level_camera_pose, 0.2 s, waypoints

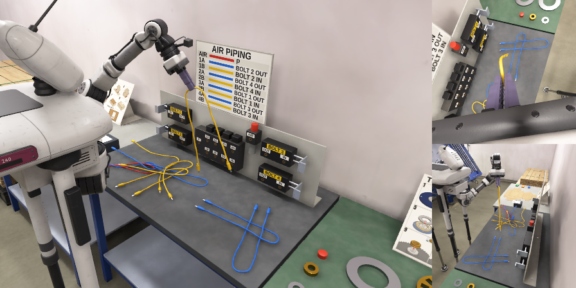R -76 335 1099, 54 83 -11, -19 0 -98, 5. Base. Camera 1705, 2 46 89, 100 -4 0
R481584525554583489481500402005 B500500500

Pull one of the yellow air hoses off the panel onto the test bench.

R481584525554583490482500402000 B499500500
